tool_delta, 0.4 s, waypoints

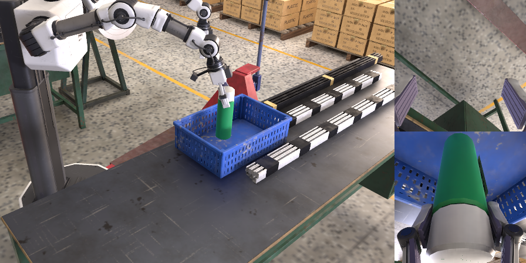R 131 693 1342, 33 94 -5, 16 0 99, 61. L 47 739 1920, 0 100 0, 6 0 100, 96. Camera 1739, 2 53 85, 100 -3 0

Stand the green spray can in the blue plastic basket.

R515500540500500500490 L500500500500500500500
